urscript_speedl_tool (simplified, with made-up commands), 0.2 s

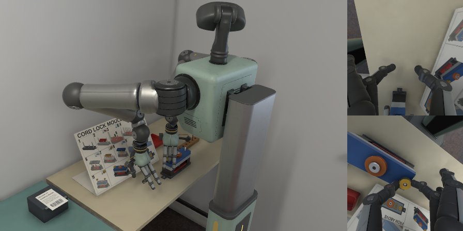R 49 910 1391, 1 100 0, 0 0 -100, 22, tips 0 -21 144, 23 81 144, 0 19 146, -23 80 145. L -86 925 1231, 0 100 0, -80 0 60, 42, tips 0 30 145, 23 -102 129, 0 -29 147, -23 -100 131. Base. Camera 1018, 3 44 90, 100 -8 0

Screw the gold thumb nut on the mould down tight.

right: speedl(in_tool([0.000, 0.000, 0.000, 0.00, 0.00, 2.12]), a=5)
right: rq_move(241)
right: set_thumb([0.000, 0.000, 0.000])
right: set_index([0.000, 0.000, 0.000])
right: set_middle([0.000, 0.000, 0.000])
right: set_ring([0.000, 0.000, 0.000])
left: speedl(in_tool([0.000, 0.000, 0.000, 0.00, 0.00, 0.00]), a=5)
left: rq_move(171)
left: set_thumb([0.000, 0.000, 0.000])
left: set_index([0.000, 0.000, 0.000])
left: set_middle([0.000, 0.000, 0.000])
left: set_ring([0.000, 0.000, 0.000])
set_base([0.000, 0.000, 0.00])
